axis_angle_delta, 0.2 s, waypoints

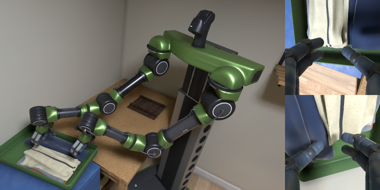R 750 -328 90, 31 -13 -94, 81 56 19, 29, tips 0 -24 146, 12 23 146, -12 22 147. L 604 -129 120, 45 -7 -89, -80 -47 -37, 30, tips 0 24 145, 12 -22 146, -12 -22 147. Base. Camera 798 576 939, -54 -66 -52, -82 56 13

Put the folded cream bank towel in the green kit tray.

right position: -0.2 0.1 -0.1; rotation: -0.04 1.00 0.02 0.5; gripper: 2.9; thumb: 0.0 0.0 0.0; index: 0.0 0.1 0.0; middle: 0.0 0.0 0.0
left position: 0.4 -2.1 -1.5; rotation: -0.54 0.69 0.49 5.7; gripper: 3.0; thumb: 0.0 0.0 0.0; index: 0.0 0.0 0.0; middle: 0.0 0.0 0.0
base: 0.0 0.0 0.0
